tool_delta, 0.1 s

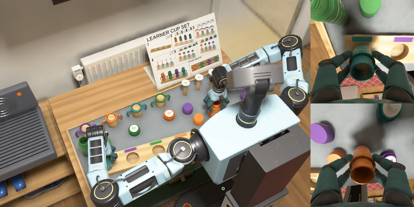R 260 1312 941, 0 100 0, 96 0 30, 42, tips 19 -28 131, 19 30 132, -19 29 131, -19 -29 131. L -259 1308 654, 0 100 0, 96 0 29, 42, tips 19 29 131, 19 -30 131, -19 -30 131, -19 30 131. Base. Camera 1403, -2 81 59, 100 3 0

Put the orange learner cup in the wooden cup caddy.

R500500500500500500485t500508498i500485496m500486496r500514496 L500500501500500500515t500510500i500490500m500491500r500510500 B500500500
